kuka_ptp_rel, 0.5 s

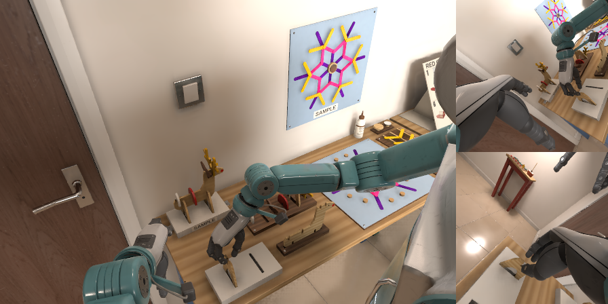R joints 43 11 -52 83 47 -64 -18, 479 30 120, 2 2 -100, 41 91 3, 16, tips 15 32 124, 21 62 125, 4 63 125. L joints 80 65 -83 111 87 -35 -7, 496 197 287, 17 -19 -97, -62 74 -26, 96, tips 15 12 123, 21 -106 124, 4 -106 125. Torso joints 384. Base. Camera 131 407 833, 52 -61 -60, -80 -60 -7

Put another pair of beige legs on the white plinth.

R: PTP_REL {A1 -0.52, A2 12.75, A3 6.18, A4 11.50, A5 8.95, A6 -6.17, A7 -2.50}
R: GRIP(15.7)
L: PTP_REL {A1 -0.01, A2 0.03, A3 0.01, A4 -0.01, A5 0.06, A6 0.01, A7 -0.06}
